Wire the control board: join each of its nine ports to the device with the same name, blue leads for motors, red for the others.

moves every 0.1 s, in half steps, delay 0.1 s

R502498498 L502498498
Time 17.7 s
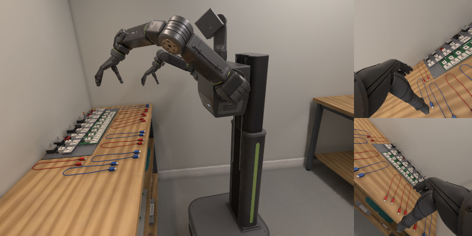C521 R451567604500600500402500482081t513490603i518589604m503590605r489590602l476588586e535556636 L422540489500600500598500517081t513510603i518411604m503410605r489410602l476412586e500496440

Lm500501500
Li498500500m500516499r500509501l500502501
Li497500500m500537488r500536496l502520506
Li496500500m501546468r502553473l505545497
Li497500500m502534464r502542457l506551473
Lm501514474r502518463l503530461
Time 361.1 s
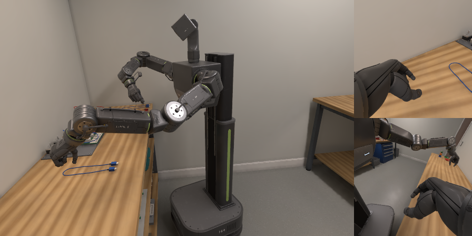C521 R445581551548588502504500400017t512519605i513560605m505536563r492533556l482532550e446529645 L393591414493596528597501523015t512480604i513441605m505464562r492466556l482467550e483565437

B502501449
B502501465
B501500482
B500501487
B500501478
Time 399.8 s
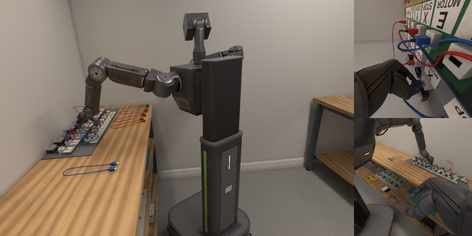C521 R512581600514588455405500470017t512519605i513560605m505536563r492533556l482532550e600529625 L339617556426567493515507401005t511473603i513449605m506462553r492464547l482465543e407527508

L499510496500500498500
L499512496
L497514495502498498500
L497514495502496498500
L497516495502496498500
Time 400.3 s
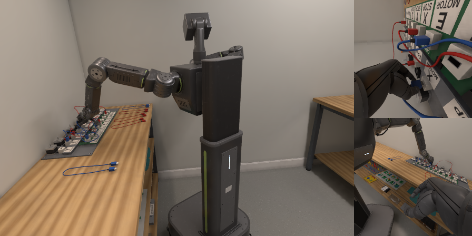C521 R512581600514588455405500470017t512519605i513560605m505536563r492533556l482532550e600529625 L339617556426567494515507401004t510472603i513449605m506462553r492464547l482465543e407528507

L497516493502496498500
L497516493t510470485
L497516493502498498500
L497516493
hold
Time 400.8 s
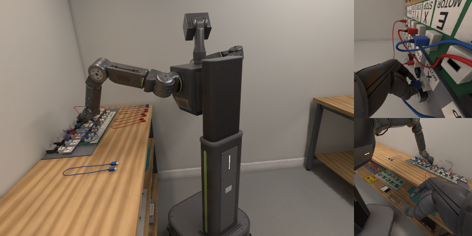C521 R512581600514588455405500470017t512519605i513560605m505536563r492533556l482532550e600529625 L339618556426567494517510402004t509472603i513449605m506462553r492464547l482465543e407529508

Lt512470485i507532482
L495516493
hold
Lt508471486i507533481
hold
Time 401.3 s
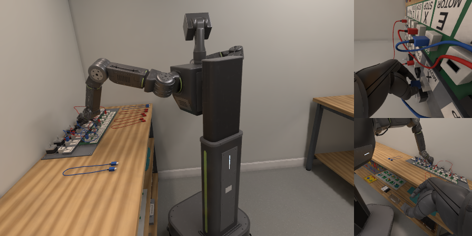C521 R512581600514588455405500470017t512519605i513560605m505536563r492533556l482532550e600529625 L339618556426567494517510402004t509472603i513448605m506462553r492464547l482465543e406529508

Lt513472486
Lt517472486
hold
hold
hold
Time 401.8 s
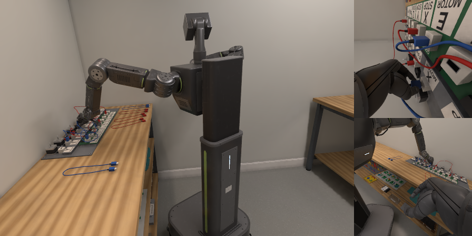C521 R512581600514588455405500470017t512519605i513560605m505536563r492533556l482532550e600529625 L339618556426567494517510402004t510472603i513449605m506462553r492464547l482465543e406529508

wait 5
L495516493502502498500
L495516491505504497500
L495518491
L495520491
L495522493
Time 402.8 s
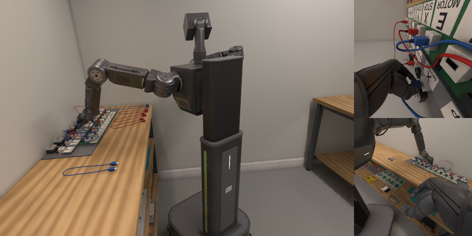C521 R512581600514588455405500470017t512519605i513560605m505536563r492533556l482532550e599529625 L339618556426568496515511402004t511472603i513449605m506462553r492464547l482465543e406530505

hold
hold
L495522493
hold
hold
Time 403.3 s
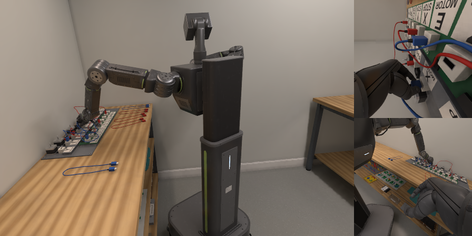C521 R512581600514588455405500470017t512519605i513560605m505536563r492533556l482532550e599529625 L339619556426568497515512402005t512473603i513449605m506462553r492464547l482465543e406531505

hold
L497516495499500494500
L495516495498498489500
hold
L497516495499498492500
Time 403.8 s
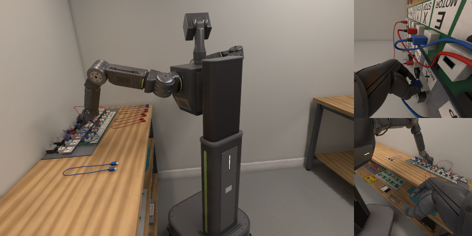C521 R512581600514588455405500470017t512519605i513560605m505536563r492533556l482532550e599529625 L339619556428569497516511402005t512473603i513449605m506462553r492464547l482465543e406531505

hold
L497516495
L497512495
L497508495
L499504496
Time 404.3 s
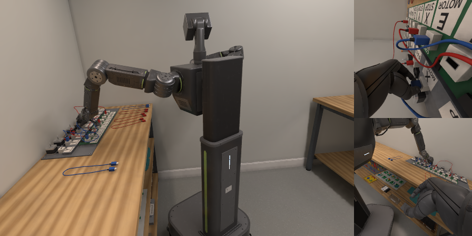C521 R512581600514588455405500470017t512519605i513560605m505536563r492533556l482532550e599529625 L339619556429571496516511402005t512473603i513449605m506462553r492464547l482465543e406531504

L499500496
L499498496
L501494496
hold
hold
